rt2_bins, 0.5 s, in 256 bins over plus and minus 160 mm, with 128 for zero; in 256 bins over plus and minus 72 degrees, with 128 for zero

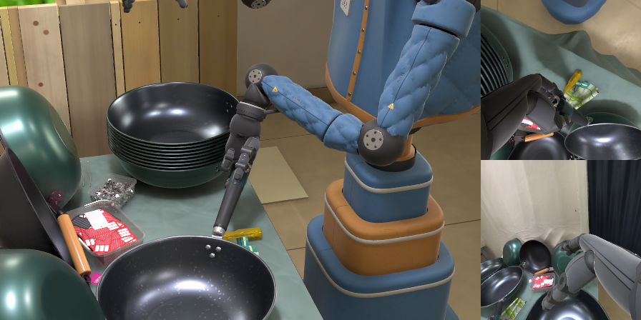R 550 -129 419, 6 76 -64, 99 4 15, 96, tips 17 -13 122, 29 106 123, 6 107 125, -18 107 121. L 452 197 135, 49 80 -35, -5 42 91, 25, tips 17 -26 123, 26 -69 125, 6 -66 124, -14 -43 56. Camera 828 1543 1008, -24 -83 -51, -96 27 1

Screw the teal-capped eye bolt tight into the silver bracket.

0 128 128 128 128 128 128 0 128 128 128 128 128 128 128 128 128 128 128 128 128 128 128 128 128 128 154 127 136 128 129 121 128 128 120 129 128 129 131
